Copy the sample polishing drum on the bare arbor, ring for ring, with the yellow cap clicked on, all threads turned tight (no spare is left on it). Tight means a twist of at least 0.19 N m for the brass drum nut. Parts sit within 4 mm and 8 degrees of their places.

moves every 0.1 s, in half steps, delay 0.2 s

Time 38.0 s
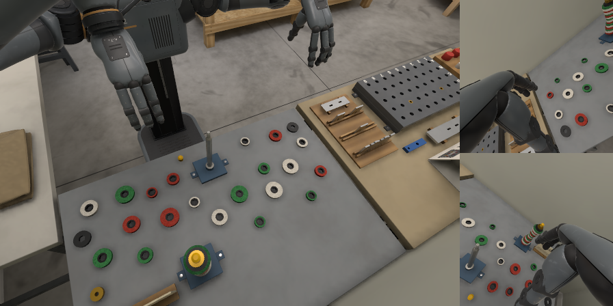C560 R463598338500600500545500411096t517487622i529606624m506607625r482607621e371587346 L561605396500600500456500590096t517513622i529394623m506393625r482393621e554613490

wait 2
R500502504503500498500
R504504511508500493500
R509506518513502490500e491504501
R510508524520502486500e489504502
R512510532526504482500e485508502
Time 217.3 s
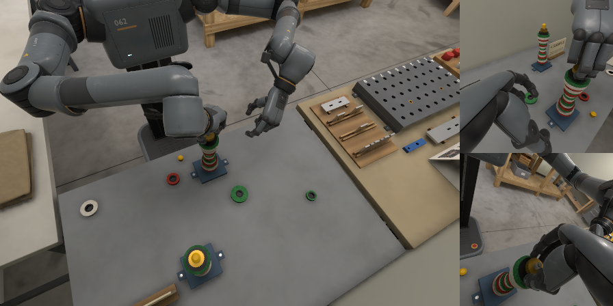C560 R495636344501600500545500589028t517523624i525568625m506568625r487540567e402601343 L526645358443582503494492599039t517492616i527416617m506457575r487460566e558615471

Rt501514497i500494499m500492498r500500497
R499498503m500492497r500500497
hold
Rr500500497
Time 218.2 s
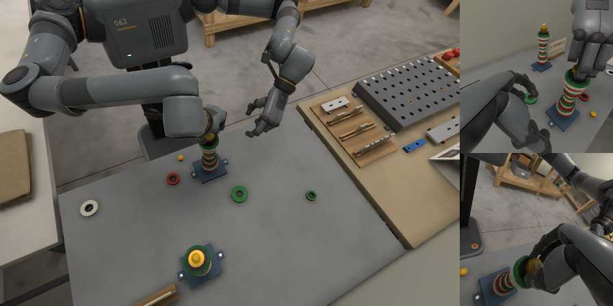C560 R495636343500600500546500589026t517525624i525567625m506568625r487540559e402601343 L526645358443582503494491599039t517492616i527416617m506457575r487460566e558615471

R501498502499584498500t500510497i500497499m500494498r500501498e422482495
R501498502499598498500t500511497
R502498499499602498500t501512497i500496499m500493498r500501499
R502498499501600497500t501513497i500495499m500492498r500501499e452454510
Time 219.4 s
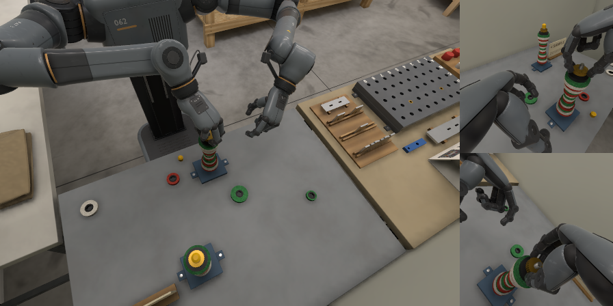C560 R495636344500600500570500428026t517526624i525568625m506569625r486543557e387586344 L527645358443582503494491599039t517492616i527416617m506457575r487460566e558615471

R500498500500554500500t500499500i500501500m500501500
R498498501500518500500i500502500
R498498501500484500500t501499500i500502500m500502500
R497498499501450502500t500498500i500502500m500502500
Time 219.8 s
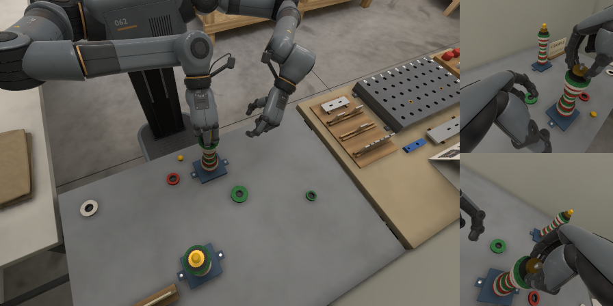C560 R496636343500600500516500401028t517524624i525568625m506570625r486543557e401584346 L527645358443582503494492599039t517492616i527416617m506457575r487460566e558615471

R497500502501420502500t500496500i500504500m500504500e434510491
R497502502500404500500
R497500502499398498500t500498500r500499503e422518495
R497500499499398498500m500500499r500499505
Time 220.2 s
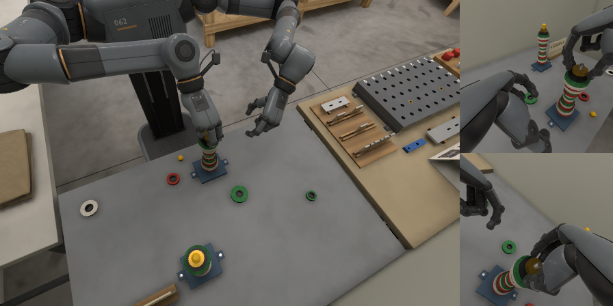C560 R495636344499600500556501417034t517521624i526572625m506573626r486543557e394585344 L526645358443582503494492599039t517492616i527416617m506457575r487460566e558615471

R497500499502398499500r500499505
R498500501502400499500r500499506
R500498500502404499500r500499505
R499498498502404499500r500499504e524546490
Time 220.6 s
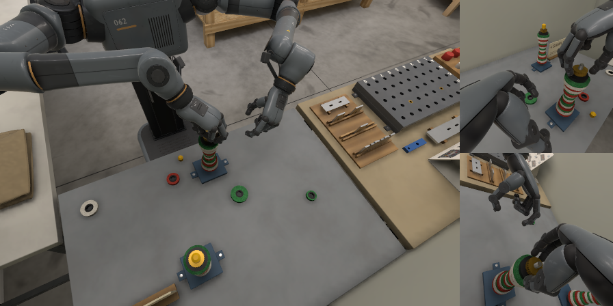C560 R495636344499600499597501477037t517520624i526573625m506574625r487541561e381589344 L526645358443582503494492599039t517492616i527416617m506457575r487460566e558615471

R499500498502400499500
R499502498502398499500r500500501
R500500500502398499500
R499500503503412501500t500505500i500495500m500495500
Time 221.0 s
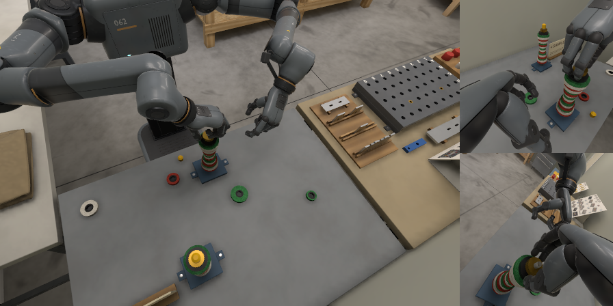C560 R495636344500600499592501539037t517520624i526573625m506574625r487540566e385597342 L526645358443582503494492599039t517492616i527416617m506457575r487460566e558615471

R499500503501436502500
R499500503500468500500t500505500i500495500m500495500
R498498501500504500500t500505500i500495500
R500498500500540500500t500504499i500499499e462492495
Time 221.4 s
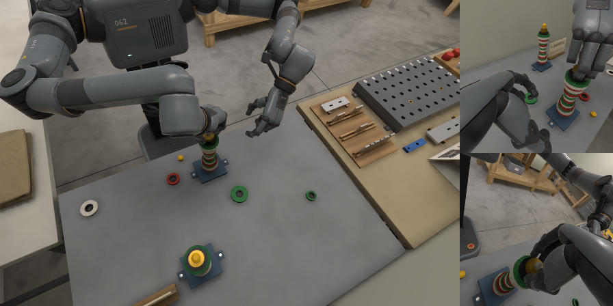C560 R495636344500600500548500587029t517523624i526569625m506570625r487540566e400602343 L527645358443582503494492599039t517492616i527416617m506457575r487460566e558615471

R500500500500572500500t501509498i500497499m500496498r500500498
R501500502500592500500t502513496i500495498m500494497r500500497
R501500502500600500500t502512497m500494498e425462503
R501498502502602499500t502512497i499493499m500493498r500500497
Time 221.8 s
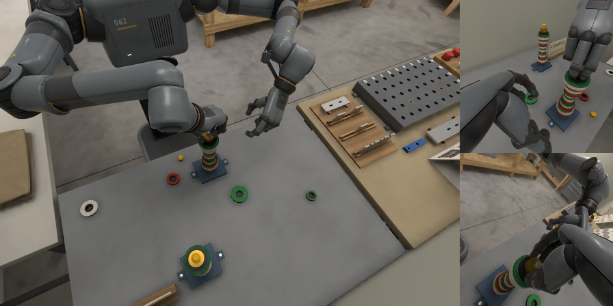C560 R495636343500600499577500564027t517525623i525568624m506569624r487541565e394601342 L526645358443582503494491599039t517492616i527416617m506457575r487460566e558615471

R501498502501598497500r500500497
R502498503499596498500
R501498502499598498500r500500497
R503498501499600498500
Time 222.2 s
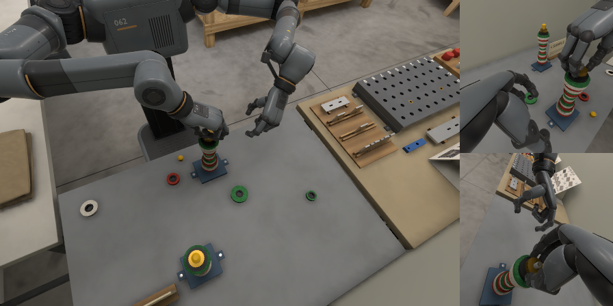C560 R495636344499600500600501496026t517526623i525568625m506568624r487541562e381593343 L526645358443582503494492599039t517492616i527416617m506457575r487460566e558615471

R503498501500602500500
R503498501500602500500m500494498r500501498e564482501
R503498501500602500500
R502498499498594501500
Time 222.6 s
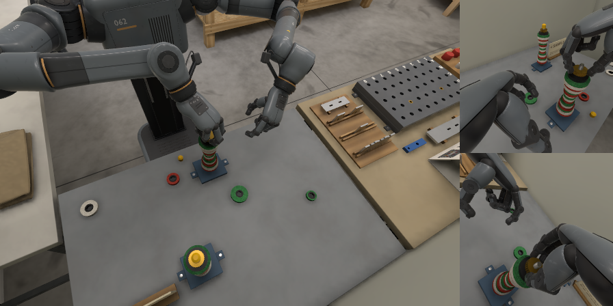C560 R495636344499600500577501436026t517526623i525568625m506568624r487541559e385589343 L526645358443582503494491599039t517492616i527416617m506457575r487460566e558615471

R500498500498572501500r500501498e566484512
R500498500498546501500
R500498500498522501500
hold
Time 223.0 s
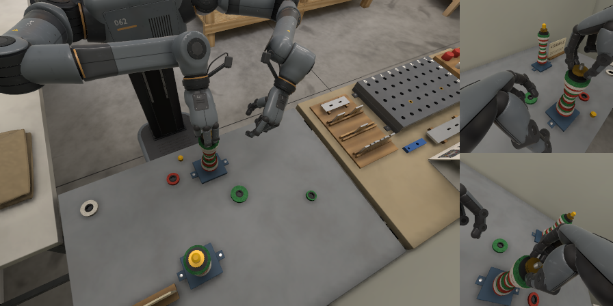C560 R495636343500600500518500402026t517525623i525567625m506568624r487542557e400586345 L527645358443582503494491599039t517492616i527416617m506457575r487460566e558615471

hold
hold
hold
R500498500500498500500
R498498501500486500500t501506499i500497499m500497499
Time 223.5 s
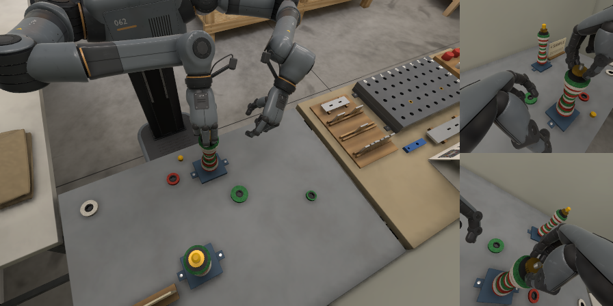C560 R496636343500600500513500401026t517525623i525567625m506568624r486542556e403585346 L526645358443582503494492599039t517492616i527416617m506457575r487460566e558615471

R498498501500468500500t500499500i500501500m500501500
R499498503500440500500
R499498503500414500500t499498500i500502500m500502500
R497500502500400500500t500498500i500502500m500502500e420512495
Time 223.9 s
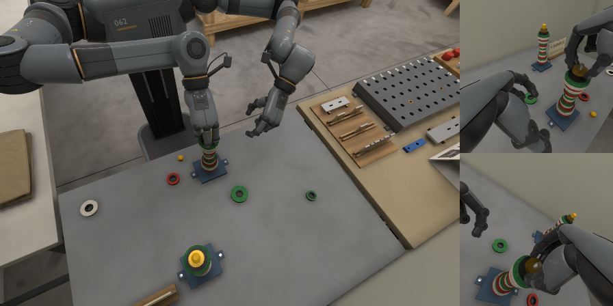C560 R495636343500600500530500404028t517524623i525569625m506569624r486542556e400586345 L527645358443582503494492599039t517492616i527416617m506457575r487460566e558615471

R497500502500398500500t500497500i500503500m500503500
R498500501502400499500
R497500499502400499500i500502500r500500501
R497500499502402499500r500499505
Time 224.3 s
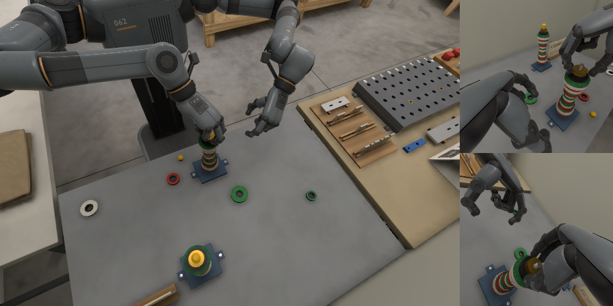C560 R495636344499600499586500449033t517522623i526571625m506572625r486542556e385588344 L526645358443582503494492599039t517492616i527416617m506457575r487460566e558615471

R499500498502406499500i500501500
R499500498502404499500r500499505
R499502498501400502500r500499505
R498502501501398502500r500499505
